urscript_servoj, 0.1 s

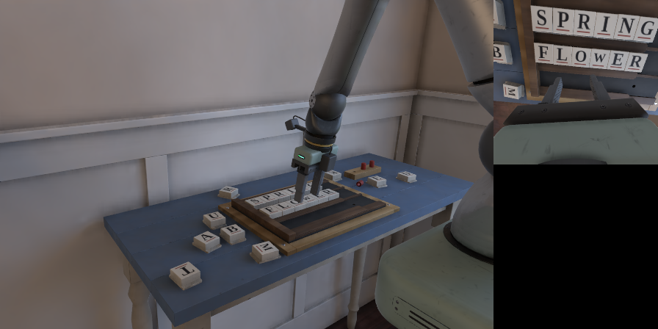R joints -27 23 -22 135 32 17 -33, 425 56 876, 15 4 -99, 18 -98 -1, 54. Torso joints 521. Base. Camera -154 639 1212, 78 -55 -31, -57 -82 1
servoj([-0.4773, 0.4014, -0.3778, 2.3504, 0.5573, 0.3029, -0.5700])
rq_move(130)
set_torso([0.521])
set_base([0.000, 0.000, 0.0000])

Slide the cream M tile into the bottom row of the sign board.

servoj([-0.8084, 0.4469, -0.6047, 2.3408, 0.5759, 0.3648, -0.0779])
set_base([0.000, 0.000, 0.0001])
